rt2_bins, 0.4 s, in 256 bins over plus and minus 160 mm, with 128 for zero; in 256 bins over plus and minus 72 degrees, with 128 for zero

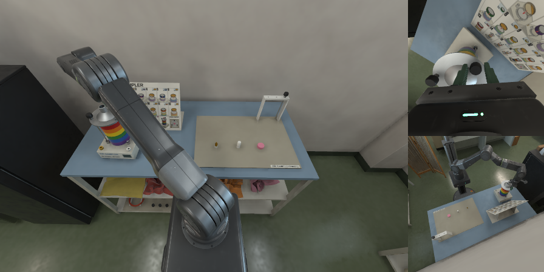R 589 501 1040, 0 0 -100, 70 -71 0, 38. Base. Head 1 49. Camera -90 5 1571, 65 1 -76, 2 -100 0

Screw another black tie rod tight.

0 128 128 128 128 128 214 167 128 128 128 128 128
